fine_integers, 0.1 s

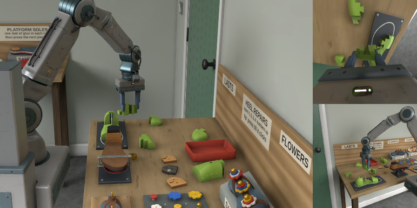R 436 -332 131, 1 0 -100, -40 92 0, 51. Base. Camera -1253 -422 709, 95 -1 -32, -1 -100 2
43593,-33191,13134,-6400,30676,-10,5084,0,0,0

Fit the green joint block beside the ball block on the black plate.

42839,-32148,13161,-641,31339,-78,3766,5,-1,1
